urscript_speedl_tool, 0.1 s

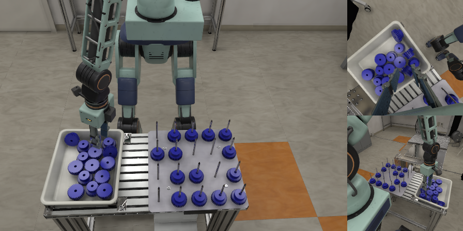R -209 767 543, -10 99 2, 34 1 94, 40. Base. Camera 871, 3 76 64, 100 -4 0

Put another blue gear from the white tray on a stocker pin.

speedl(in_tool([0.227, -0.029, 0.068, -0.07, -0.24, 0.22]), a=5)
rq_move(181)
set_base([0.000, 0.000, 0.00])
